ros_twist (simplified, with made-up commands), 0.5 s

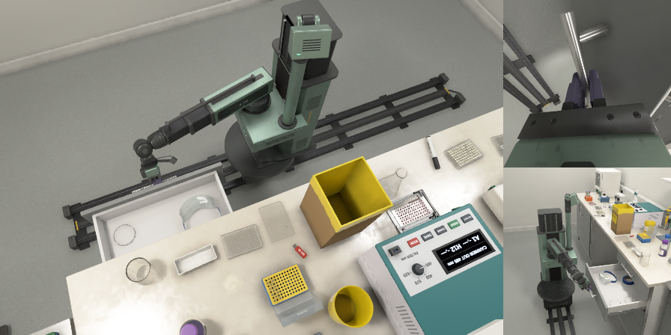R 603 226 32, 0 56 -83, 0 83 56, 12. Base. Camera 471 908 1418, -18 -39 -90, -92 39 2

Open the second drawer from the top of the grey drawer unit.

twist: {linear: {x: -0.002, y: -0.218, z: 0.000}, angular: {x: 0.00, y: 0.00, z: 0.00}}
gripper: {position: 0.000}
cmd_vel: {linear: {x: 0.000, y: 0.000}, angular: {z: 0.000}}
